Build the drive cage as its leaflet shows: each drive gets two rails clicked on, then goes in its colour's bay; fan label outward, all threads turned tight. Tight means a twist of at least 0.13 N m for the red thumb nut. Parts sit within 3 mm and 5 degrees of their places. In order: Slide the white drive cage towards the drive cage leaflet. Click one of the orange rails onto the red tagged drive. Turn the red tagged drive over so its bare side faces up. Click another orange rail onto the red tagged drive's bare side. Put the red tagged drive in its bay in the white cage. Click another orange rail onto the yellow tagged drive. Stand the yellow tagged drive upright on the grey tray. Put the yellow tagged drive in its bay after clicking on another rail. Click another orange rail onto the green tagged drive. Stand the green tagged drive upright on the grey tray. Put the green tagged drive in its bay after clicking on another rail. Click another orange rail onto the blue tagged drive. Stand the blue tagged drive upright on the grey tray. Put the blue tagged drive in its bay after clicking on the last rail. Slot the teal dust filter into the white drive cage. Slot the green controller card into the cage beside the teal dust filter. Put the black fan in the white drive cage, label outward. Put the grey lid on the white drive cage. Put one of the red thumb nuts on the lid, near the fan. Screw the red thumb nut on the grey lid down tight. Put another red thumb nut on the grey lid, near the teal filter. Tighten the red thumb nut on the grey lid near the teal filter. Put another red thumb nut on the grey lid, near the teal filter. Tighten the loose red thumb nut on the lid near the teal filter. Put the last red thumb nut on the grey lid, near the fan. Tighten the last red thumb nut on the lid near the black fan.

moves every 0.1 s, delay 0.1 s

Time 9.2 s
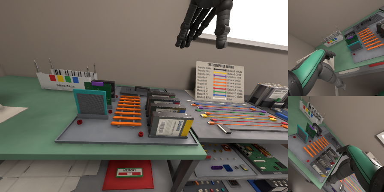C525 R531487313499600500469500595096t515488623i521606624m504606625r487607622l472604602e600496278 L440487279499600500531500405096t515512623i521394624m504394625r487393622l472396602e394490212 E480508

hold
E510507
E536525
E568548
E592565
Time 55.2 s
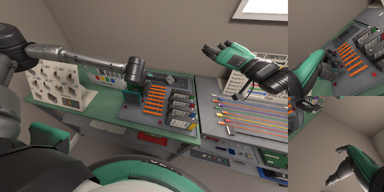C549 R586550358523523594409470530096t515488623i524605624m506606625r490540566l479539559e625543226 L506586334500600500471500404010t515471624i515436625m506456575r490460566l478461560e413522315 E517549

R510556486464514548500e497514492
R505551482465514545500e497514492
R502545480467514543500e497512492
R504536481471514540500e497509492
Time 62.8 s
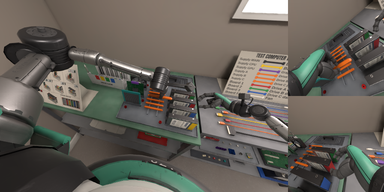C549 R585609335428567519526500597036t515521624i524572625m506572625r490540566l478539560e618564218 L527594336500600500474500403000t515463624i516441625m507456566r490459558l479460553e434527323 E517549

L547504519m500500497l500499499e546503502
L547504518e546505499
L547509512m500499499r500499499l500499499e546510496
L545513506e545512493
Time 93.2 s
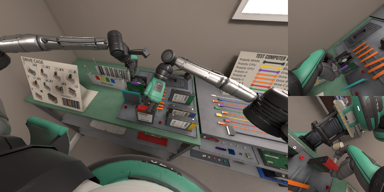C549 R507592320467594508475499403044t515517624i523576626m507577626r490540566l479539560e583548283 L487578365499600500474500403007t515469624i516438625m507457574r490460566l478461559e403518307 E517549

L499499514t500501500i500499500m499500500r499500500l501500500
L501499503501500499500t500503501m500500501l500500501
Li499493502m500500502r500500501
L499500499
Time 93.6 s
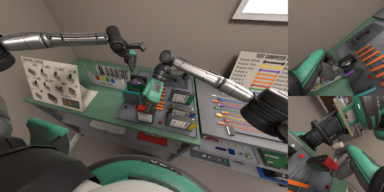C549 R506592320467594508475499403044t515517624i523576626m507577626r490540566l479539560e582548283 L486578373500600499473499404002t515466623i516441624m506457573r490460565l479461559e404519308 E517549

R499501499t500502500i501498500m500498500
R498507499501499500500t500505499i500497499m499497499l500500499
R496512498t500502500i500498500m500498500l501500500
R495514498m500499500
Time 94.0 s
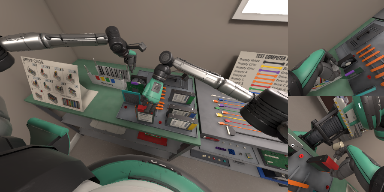C549 R506593320467594508475500403043t515518624i524575626m507576626r490540566l479539560e582549283 L486578373500600500473500404009t515470624i515437625m506456574r490460566l478461560e403519308 E517549

R495514500
R495513501
R496511500
R498506500
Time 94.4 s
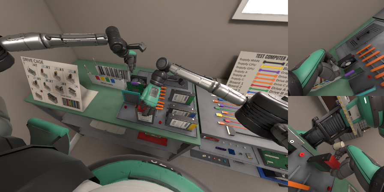C549 R504600320467594509476500403040t515519624i523574626m507574625r490540566l479539560e580552283 L486578373500600500473500404009t515470624i515437625m506456574r490460566l478461560e403519308 E517549

Rt500503500i500496500m500497500
R500500500500501501500t500505500i500494500m500495500
Ri500493500m500495500
Rt500505500i500493500m500495500
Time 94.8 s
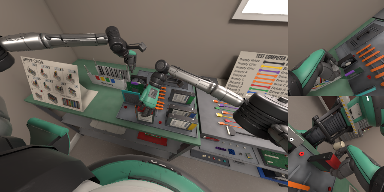C549 R503601320467594509475500403035t515521624i523571626m507572625r490540566l479539560e580553283 L486578373500600500473500404009t515470624i515437625m506456574r490460566l478461560e403519308 E517549

Rt500504500i500493500m500495500
Rt500504500i500493500m500495500
Rt500505500i500499499m500495500
Rt499500500m500495500
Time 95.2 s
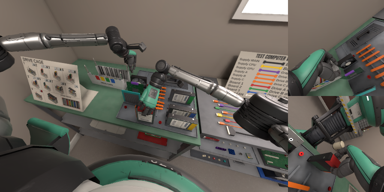C549 R503601320466594509475500403025t515526625i524565626m507566625r490540566l479539560e580553282 L486578373500600500473500404009t515470624i515437625m506456574r490460566l478461560e403519308 E517549

Rt500502500i500495499m500499500
Rt501511497i499490498m499495498r500500499l500500499
R500499500t502522494i498486497m499492496r500500497l500500497
R500493500t503528490i498485495m499489495
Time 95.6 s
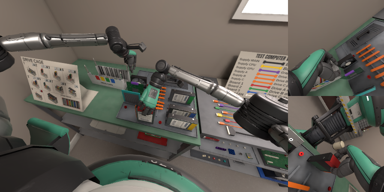C549 R503601320466594509475500403023t515525625i524563626m506563626r490540566l479539560e580553282 L486578373500600500473500404009t515470624i515437625m506456574r490460566l478461560e403519308 E517549

R501487500r500500497l501500497
R502483502501506500500t502527490i497483494m500488494r500500497l501501497e508491501
R505482505500513499500
R509487508500522500500r500500497l500500498
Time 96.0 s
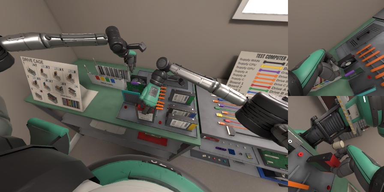C549 R504598320467594509474500403020t515528624i525563626m506563625r490540562l479539556e581551282 L486578373500600500473500404009t515470624i515437625m506456574r490460566l478461560e403519308 E517549

R510492510500528500500m499488495r500500497l500500498
R512495512500531500500
R511495513500532500500e525498485
R511495513500533500500r499501499l500501499e524496485
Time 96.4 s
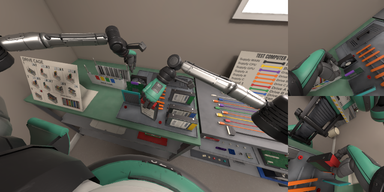C549 R508594325474594521437500422020t515527624i524562626m507563625r491540558l479540553e590551278 L486577373500600500473500404009t515470624i515437625m506456574r490460566l478461560e403519308 E517549

R510495512499533500500e521496486
R509495511499532500500e518495488
R508496511500532500500r500501499l500501499e516494489
R506496512500532500500e513493491
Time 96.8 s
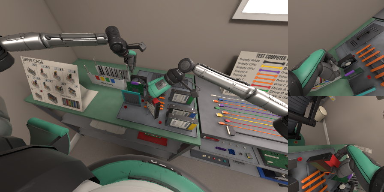C549 R513593332488595529408500461020t515527624i524562626m507563625r490540558l478541552e599549272 L486578373500600500473500404009t515470624i515437625m506456574r490460566l478461560e403519308 E517549

R504497511499532501500e509494494
R503497510498532501500r500502499e506493497
R502497510498532500500e503493500
R501496511499533500500e499496503
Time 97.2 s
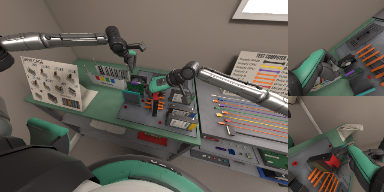C549 R516593337502596530400499509020t515527624i524562626m507563625r490541557l478541551e603547269 L486578373500600500473500404009t515470624i515437625m506456574r490460566l478461560e403519308 E517549

R502497511499533501500e496499504
R504497510498532501500e494502505
R506497510498532501500e492503506
R508498509499533501500e492504506
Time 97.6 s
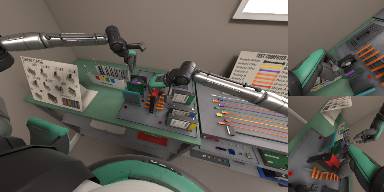C549 R518592341513597523416499554020t515527624i524562626m507563625r490543556l478541551e602546271 L486577373500600500473500404009t515470624i515437625m506456574r490460566l478461560e403519308 E517549

R511497509500533501500e492504505
R515498508500532501500e492505505
R517498507499532502500e492504505
R518499507499533502500e491504506
